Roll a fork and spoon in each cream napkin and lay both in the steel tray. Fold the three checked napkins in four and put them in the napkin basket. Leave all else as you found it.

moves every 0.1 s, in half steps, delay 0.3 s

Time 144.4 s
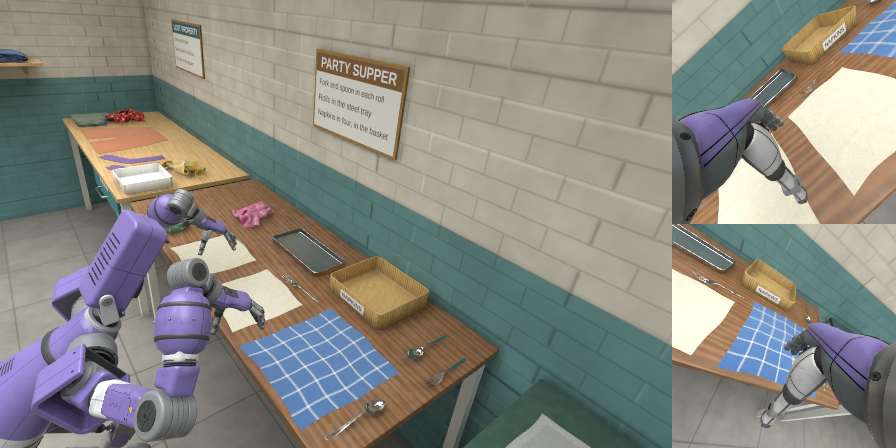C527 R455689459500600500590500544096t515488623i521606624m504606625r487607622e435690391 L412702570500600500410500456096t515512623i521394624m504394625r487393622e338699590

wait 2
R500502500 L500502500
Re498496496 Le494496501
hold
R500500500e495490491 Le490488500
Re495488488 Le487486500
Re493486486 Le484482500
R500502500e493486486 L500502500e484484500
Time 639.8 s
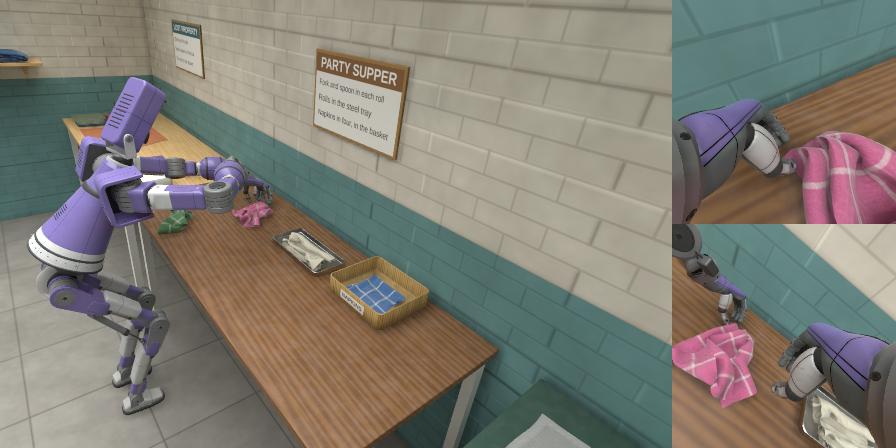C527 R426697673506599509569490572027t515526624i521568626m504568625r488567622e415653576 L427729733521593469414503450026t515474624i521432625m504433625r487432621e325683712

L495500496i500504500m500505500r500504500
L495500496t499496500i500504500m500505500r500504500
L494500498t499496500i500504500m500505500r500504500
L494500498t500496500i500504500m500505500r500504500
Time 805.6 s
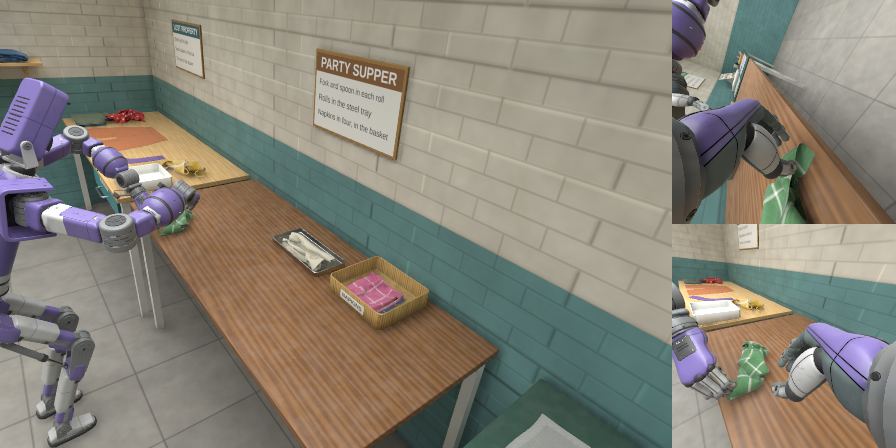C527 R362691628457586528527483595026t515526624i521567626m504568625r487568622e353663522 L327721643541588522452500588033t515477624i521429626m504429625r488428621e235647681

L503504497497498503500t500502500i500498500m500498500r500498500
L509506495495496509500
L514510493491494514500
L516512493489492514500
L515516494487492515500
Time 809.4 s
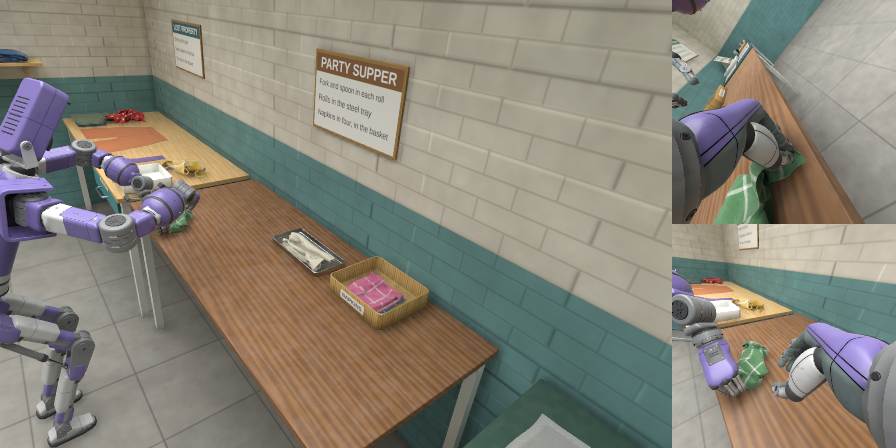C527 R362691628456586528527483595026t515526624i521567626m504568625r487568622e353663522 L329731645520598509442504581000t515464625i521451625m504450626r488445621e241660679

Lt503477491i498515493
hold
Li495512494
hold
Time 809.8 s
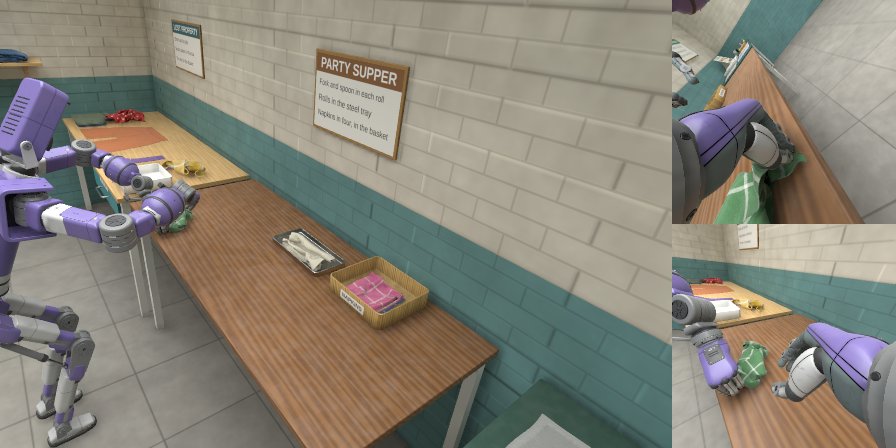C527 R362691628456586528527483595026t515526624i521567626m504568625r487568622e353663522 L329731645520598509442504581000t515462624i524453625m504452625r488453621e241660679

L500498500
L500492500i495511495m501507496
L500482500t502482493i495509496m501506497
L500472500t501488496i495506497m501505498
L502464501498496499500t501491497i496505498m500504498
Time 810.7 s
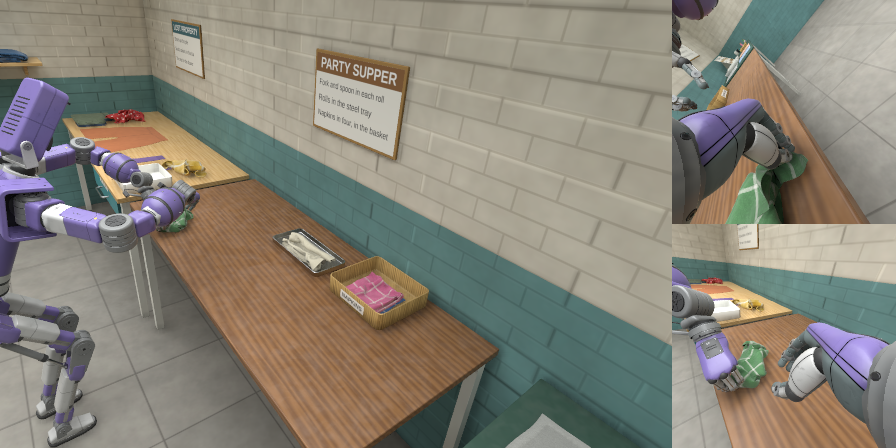C527 R362691628456586528527483595026t515526624i521567626m504568625r487568622e353663522 L329725645520598509441505580000t513461624i522452625m503452626r488453621e239656680

L504464501500490497500
L503472503500492497500
L503482503498494499500
L503486503498496499500
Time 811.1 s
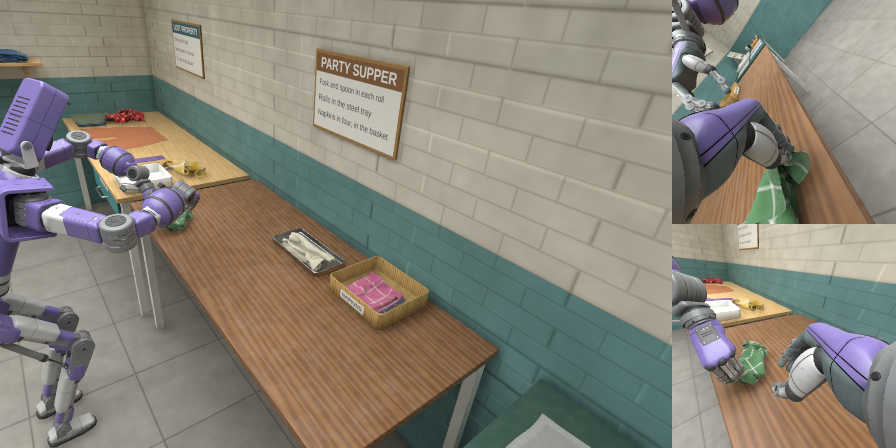C527 R362691628456586528527482595026t515526624i521567626m504568625r487568622e353663522 L330716645522597510434508575000t513461624i522452625m503452626r488453621e237648680

hold
hold
hold
L502486504498496499500
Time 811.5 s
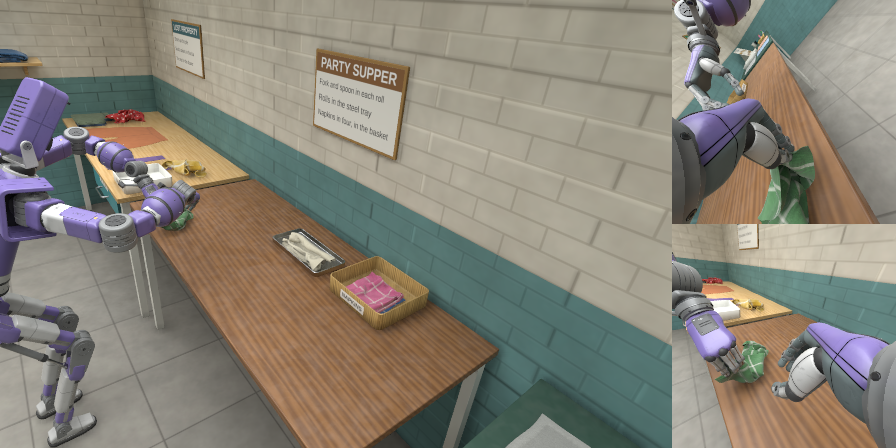C527 R362691628456586528527483595026t515526624i521567626m504568625r487568622e353663522 L330712646523597510432509573000t513461624i522452625m503452626r488453621e237646680

R500500500502500501500 L505472509497492497500
R501500498 L510454513494488498500
L513442516493482496500
R503498500499498502500 L512434517493480496500e488462496
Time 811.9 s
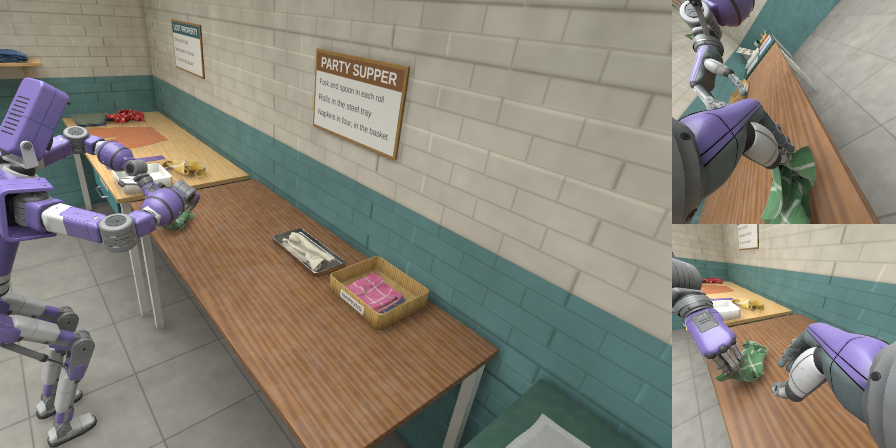C527 R362691628456585528527482595026t515526624i521567626m504568625r487568622e353663522 L331710647524597510430510571000t513461624i522452625m503452626r488453621e236645680

R503498500 L510430519493480496500e484458495
R503498500500500503500 L509428520490480497500e484462495
L506426521490478497500e482460493
R503500500 L504426521491478495500e479462494
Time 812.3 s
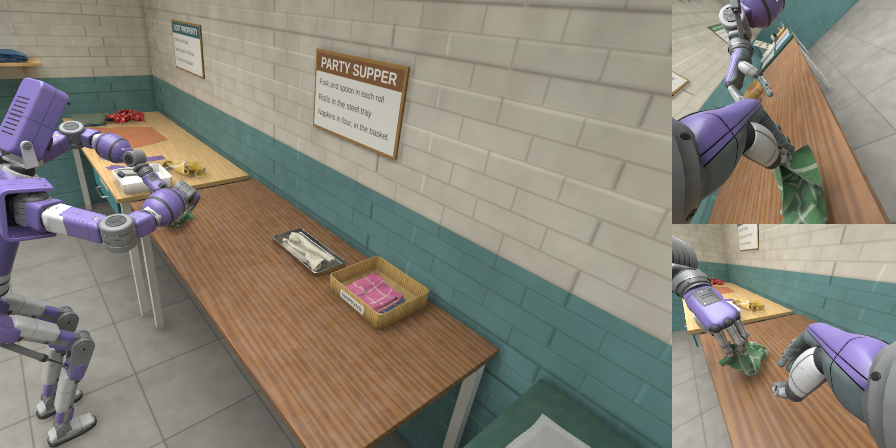C527 R362691628455585528526483595026t515526624i521567626m504568625r487568622e353663522 L333696650525597508421515560000t513461624i522452625m503452626r488453621e233638680

R503498500 L500426518491478495500e476458491
R501498498502498501500 L497426516491478495500
R501496498 L493428512491480495500
R503498500500500503500 L490430512492480494500
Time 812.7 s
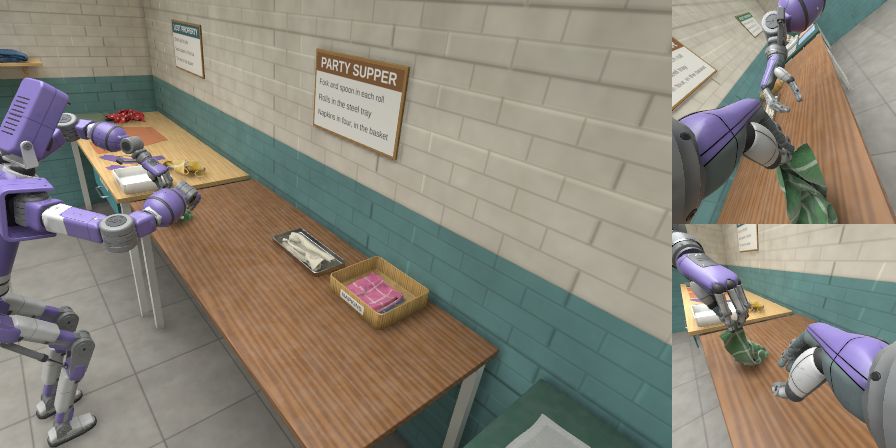C527 R363691628454584528527483595026t515526624i521567626m504568625r487568622e353663522 L334681654527596505414522545000t513461624i522452625m503452626r488453621e229630678

R503496500 L489428514492480491500e467476496
L487428515493480489500e467490502
R503496500502498501500 L486430517494480492500e469500506
R503496500 L483428517494480492500e474504507
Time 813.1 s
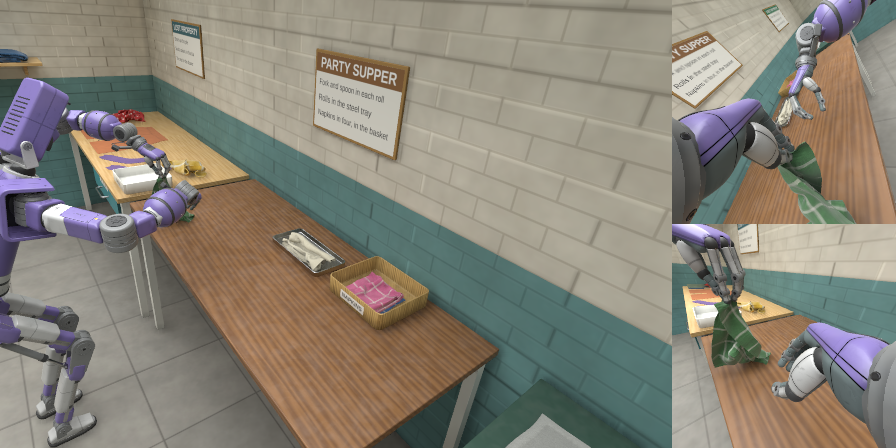C527 R363690628453584528526483595026t515526624i521567626m504568625r487568622e353663523 L333665657531595503409528530000t513461624i522452625m503452626r488453621e223623676

R503496500500498503500 L485430519494480492500e477506507
R501496498 L484430520492480491500e479506506
R503494500 L484428520492480491500e482508506
R503494500500498500500 L482428522495480491500e488508505
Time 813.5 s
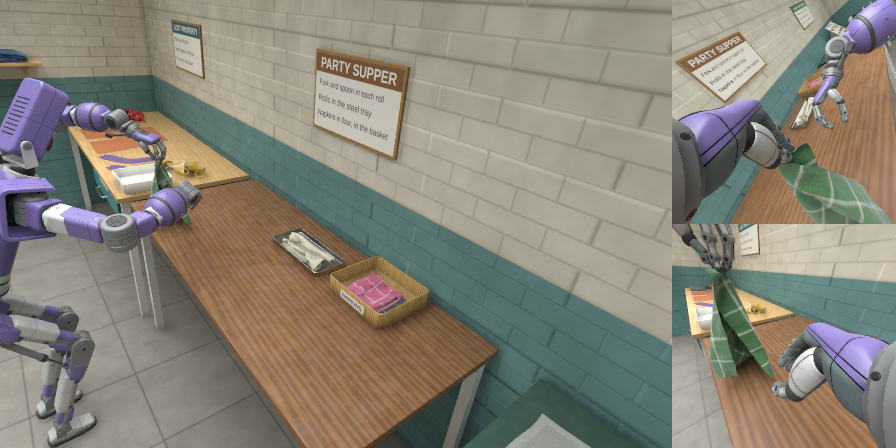C527 R363689628452583528525482595026t515526624i521567626m504568625r487568622e353664523 L330650661536593503408535515000t514461624i522452625m503452626r488453621e217624678

R503494500500498503500 L482430519496482492500e492506504
R503494500500498503500 L482428516496480492500e496504502
R501494498500498503500 L480430515496480492500e499502502
R501494498500498503500 L477432512498480493500e498496499
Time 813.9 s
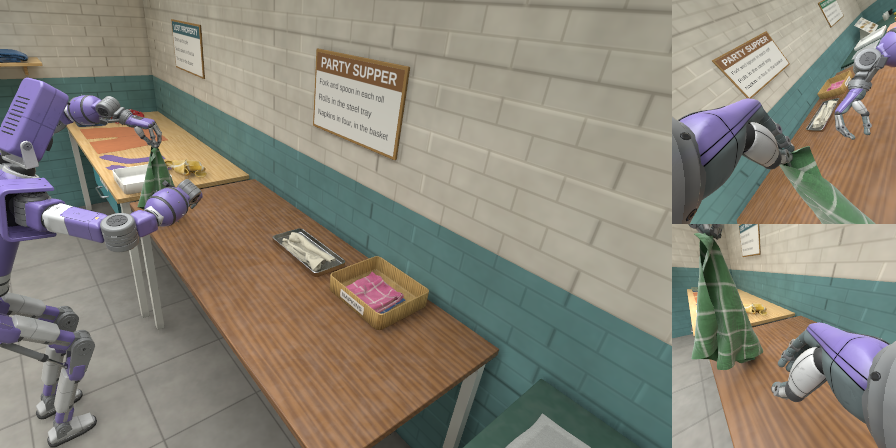C527 R364688627451582528524482595026t515526624i521567626m504568625r487568622e354663524 L326635665542591505409542501000t514461624i522452625m503452626r488453621e215625679

R503492500500498503500 L474430513499482492500e495492496
R503494500500498503500 L475438508499484492500e498492496
R503492500 L478446508499484494500e503494497
R501494498502498501500 L482460506500488497500e507496498
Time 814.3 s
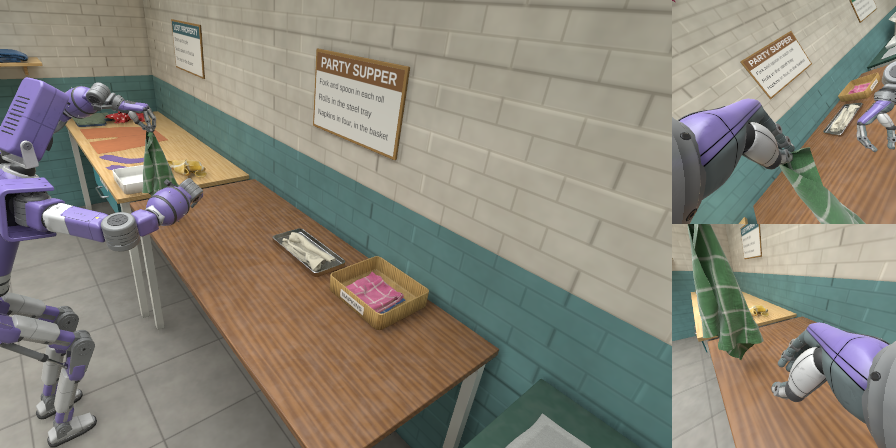C527 R364687627448581527523483596026t515526624i521567626m504568625r487568622e354663525 L321620668546588509413547487000t514462624i522452625m503452626r488453621e214624679

R501498498 L489472504500492497500e504498498
L494486501e503500500
hold
hold
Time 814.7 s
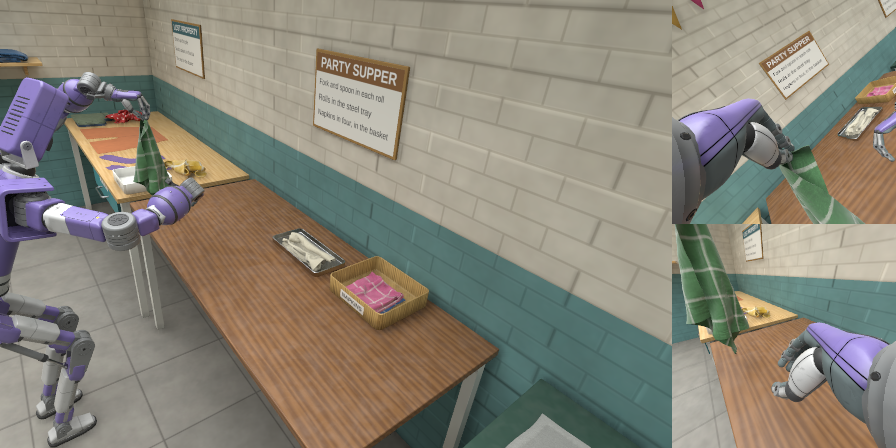C527 R365686627447581527522482596026t515526624i521567626m504568625r487568622e354663525 L318611670548587513416550479000t514462624i522452625m503452626r488453621e215624678

hold
hold
L500500500
hold
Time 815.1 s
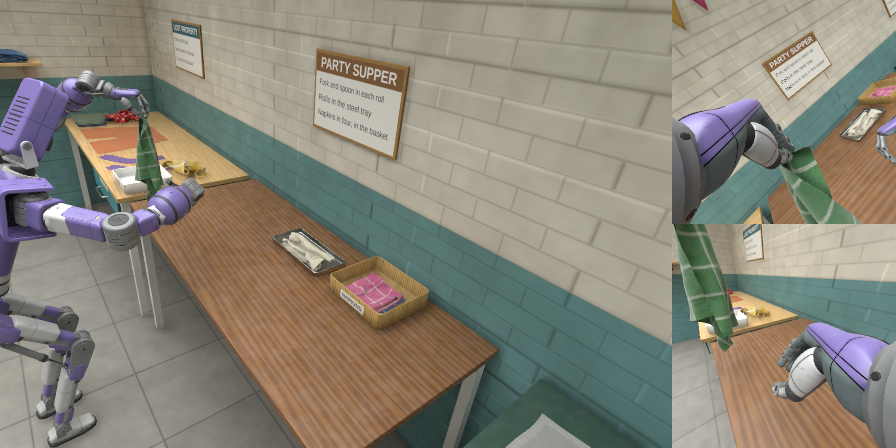C527 R365686627447581527522482596026t515526624i521567626m504568625r487568622e354663525 L317611670548587513416550479000t514462624i522452625m503452626r488453621e215624678

hold
hold
hold
hold
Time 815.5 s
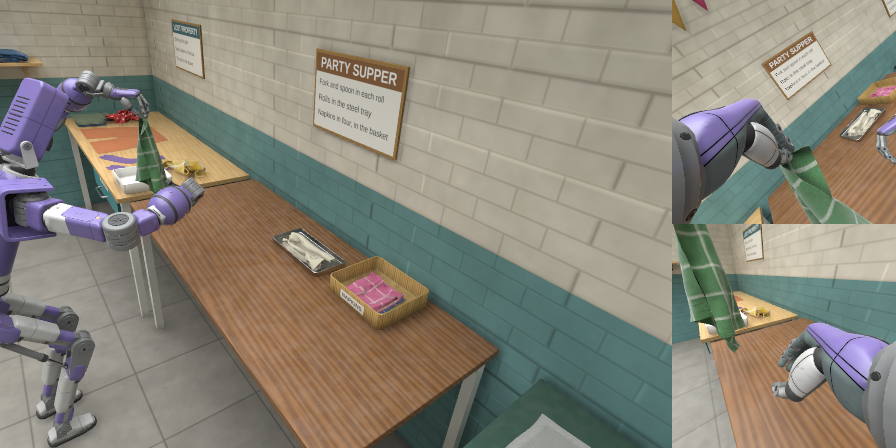C527 R365686627447581527522482596026t515526624i521567626m504568625r487568622e354663525 L317611670548587513416550479000t514462624i522452625m503452626r488453621e215624678

hold
hold
hold
hold
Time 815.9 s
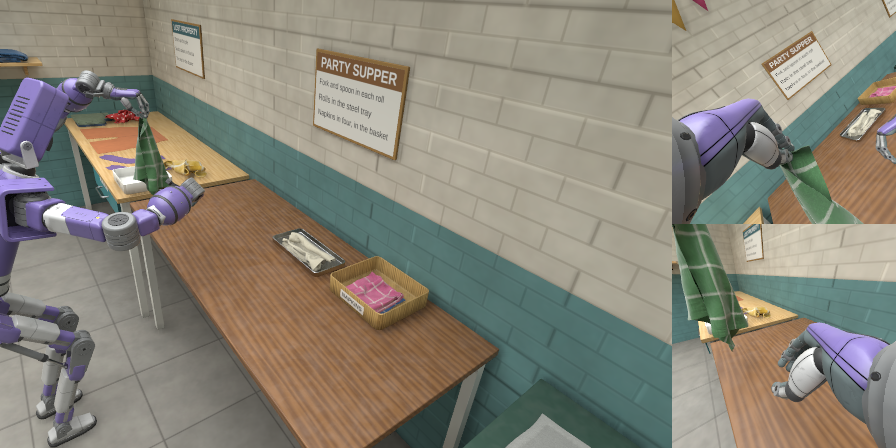C527 R365686627447581527523482596026t515526624i521567626m504568625r487568622e354663525 L317611670548587513416550479000t514462624i522452625m503452626r488453621e215624678

hold
hold
hold
hold
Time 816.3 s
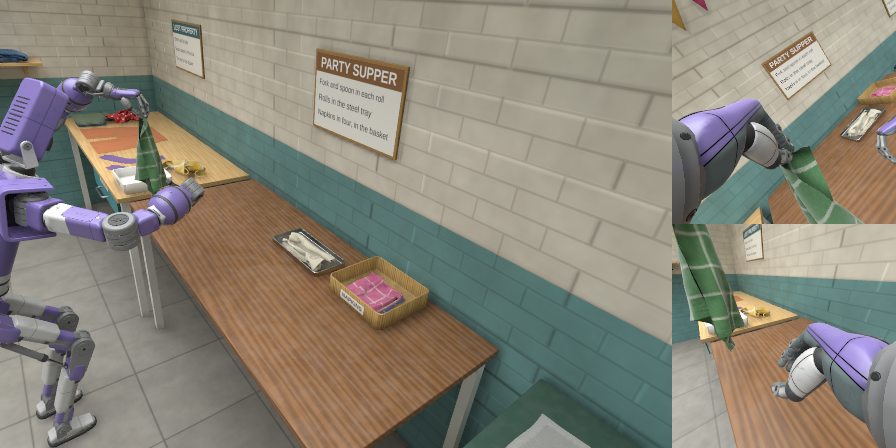C527 R365686627447581527523482596026t515526624i521567626m504568625r487568622e354663525 L317611670548587513416550479000t514462624i522452625m503452626r488453621e215624678

hold
hold
hold
hold
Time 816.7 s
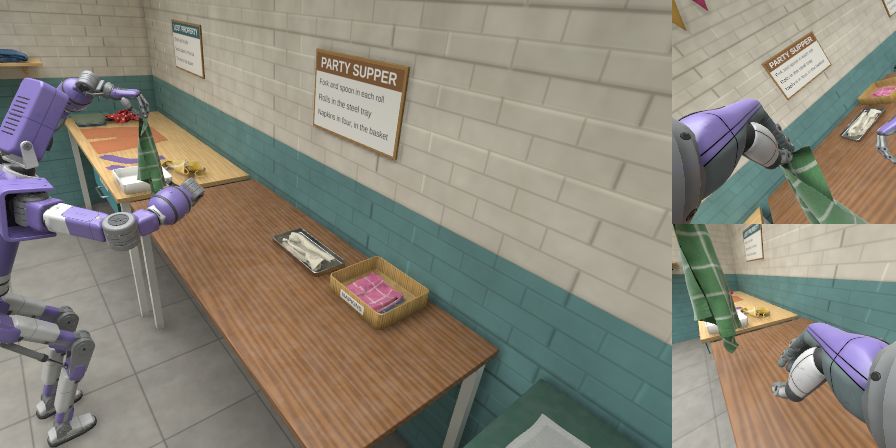C527 R365686627447581527523482596026t515526624i521567626m504568625r487568622e354663525 L317611670548587513416550479000t514462624i522452625m503452626r488453621e215624678

hold
hold
hold
hold
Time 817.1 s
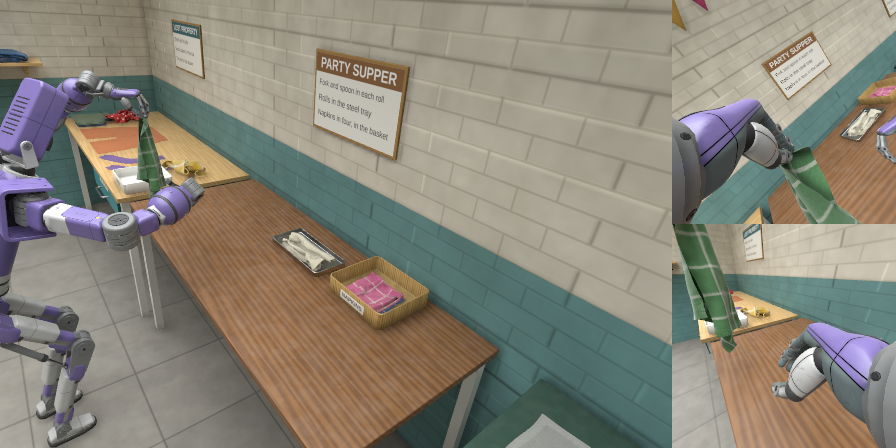C527 R365686627447581527523482596026t515526624i521567626m504568625r487568622e354663525 L317611670548587513416550479000t514462624i522452625m503452626r488453621e215624678

hold
hold
hold
hold
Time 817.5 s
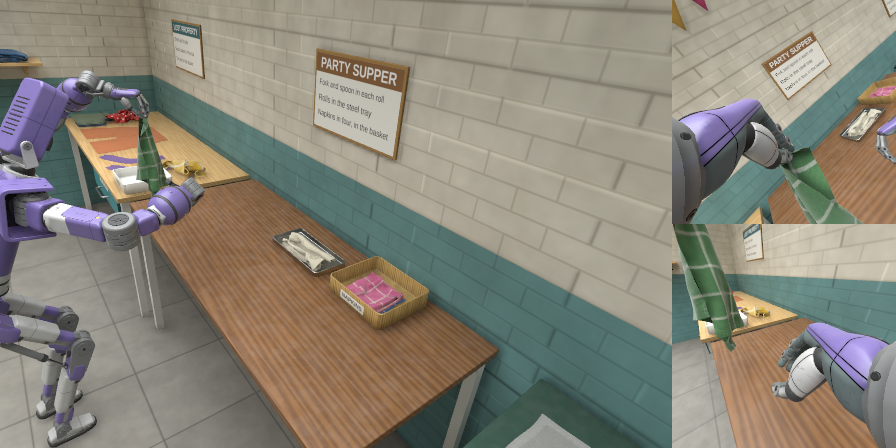C527 R365686627447581527523482596026t515526624i521567626m504568625r487568622e354663525 L317611670548587513416550479000t514462624i522452625m503452626r488453621e215624678

hold
hold
hold
hold
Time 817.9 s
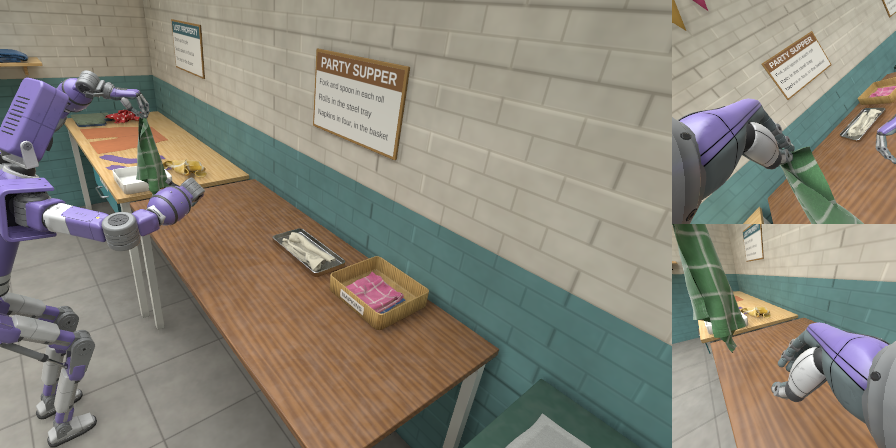C527 R365686627447581527523482596026t515526624i521567626m504568625r487568622e354663525 L317611670548587513416550479000t514462624i522452625m503452626r488453621e215624678

hold
B500498501
B499496501
B499494502
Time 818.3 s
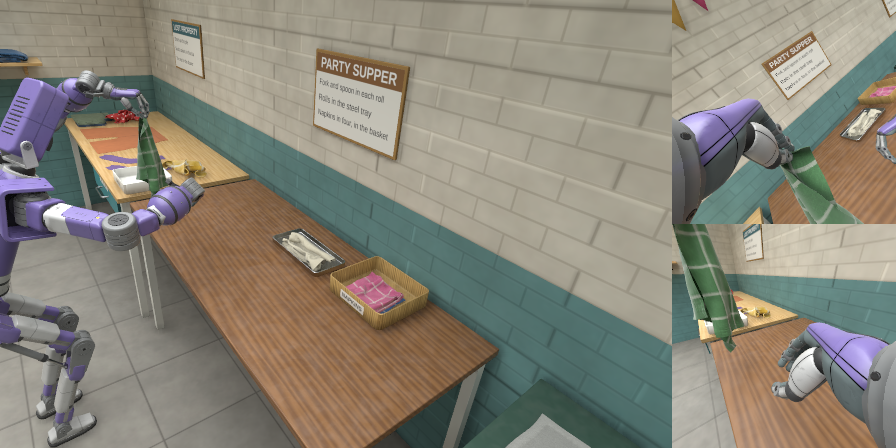C527 R365686627447581527523482596026t515526624i521567626m504568625r487568622e354663525 L317611670548587513416550479000t514462624i522452625m503452626r488453621e215624678

B499493502
B499491503
B499489504
B498488504
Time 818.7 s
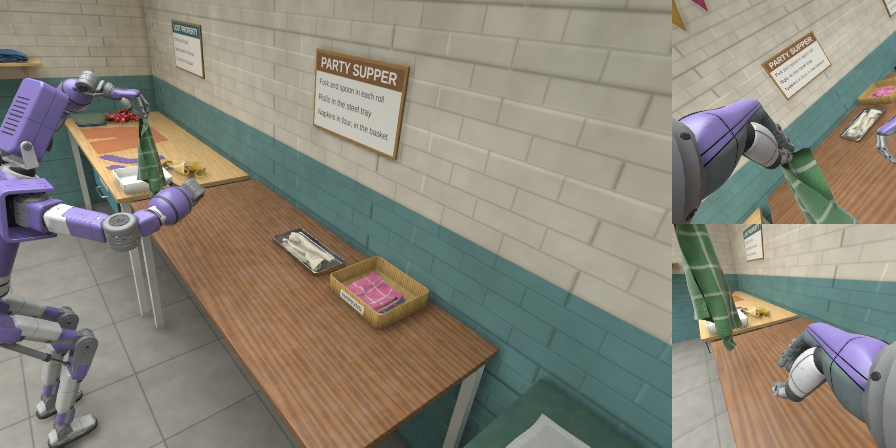C527 R366686626447581527522482596026t515526624i521567626m504568625r487568622e355663524 L318611668548587513416550478000t514462624i522452625m503452626r488453621e215624676

B498486505
B498484505
B498483506
B497481506
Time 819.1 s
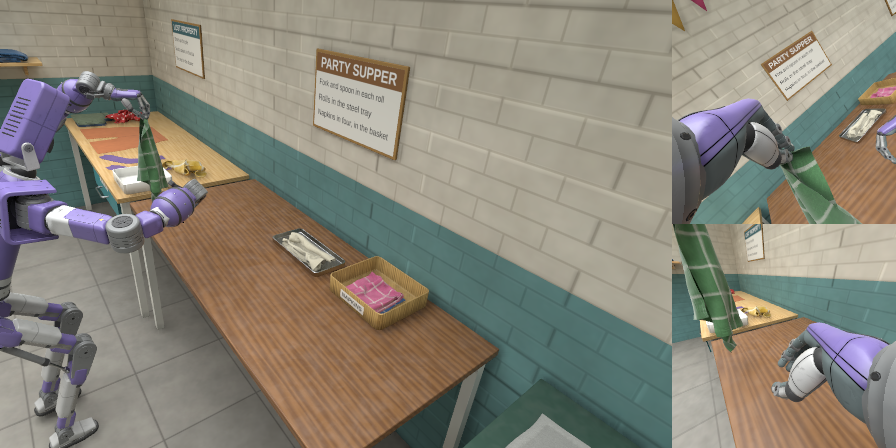C527 R368686624447581526521482596026t515526624i521567626m504568625r487568622e359663522 L320611665548587514416550477000t514462624i522452625m503452626r488453621e217624672

B497479507
B497478508
B497477508
B497475508
